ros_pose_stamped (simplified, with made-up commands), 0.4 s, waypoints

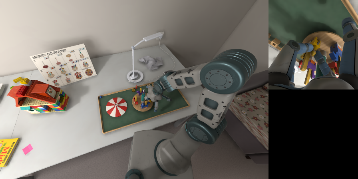R 425 99 835, 23 10 -97, -41 91 0, 7, tips 0 -13 156, 97 0 156, 0 13 156, -97 0 156. Base. Head 8 55. Camera 11 173 1523, 57 8 -82, 14 -99 0
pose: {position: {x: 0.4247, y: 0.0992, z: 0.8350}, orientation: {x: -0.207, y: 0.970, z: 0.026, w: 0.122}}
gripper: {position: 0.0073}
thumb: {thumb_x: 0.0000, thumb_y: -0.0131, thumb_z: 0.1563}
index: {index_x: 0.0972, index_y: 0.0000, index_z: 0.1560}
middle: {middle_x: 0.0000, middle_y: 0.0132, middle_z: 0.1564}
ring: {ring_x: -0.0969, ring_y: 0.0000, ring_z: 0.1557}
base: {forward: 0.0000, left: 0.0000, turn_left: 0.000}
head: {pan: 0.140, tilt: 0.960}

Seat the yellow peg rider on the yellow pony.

pose: {position: {x: 0.4249, y: 0.0995, z: 0.8351}, orientation: {x: -0.207, y: 0.970, z: 0.027, w: 0.122}}
gripper: {position: 0.0166}
thumb: {thumb_x: 0.0000, thumb_y: -0.0175, thumb_z: 0.1564}
index: {index_x: 0.0971, index_y: 0.0000, index_z: 0.1561}
middle: {middle_x: 0.0000, middle_y: 0.0175, middle_z: 0.1565}
ring: {ring_x: -0.0970, ring_y: 0.0000, ring_z: 0.1557}
